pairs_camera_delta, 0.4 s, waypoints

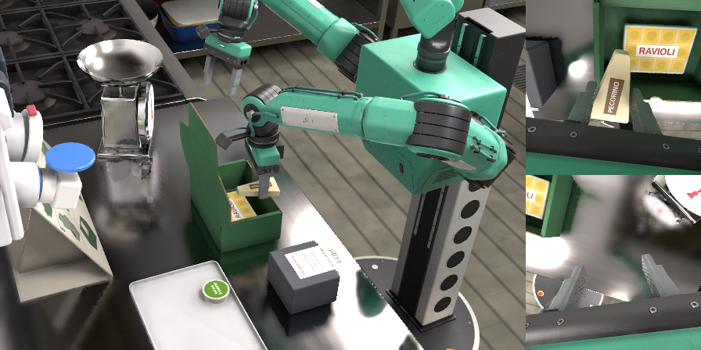R -108 -225 1796, -22 87 43, -78 -42 45, 70. L -6 24 1580, -4 80 60, -27 -59 76, 42. Base. Camera 1115, 5 -80 -60

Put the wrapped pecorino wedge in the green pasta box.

R: position x=+0 y=+0 z=+0 | L: position x=-50 y=-37 z=+71 rotation rx=+0.4 ry=-5.2 rz=-3.1 grip=-10 | base forward=+0 left=+0 turn_left=+0.0
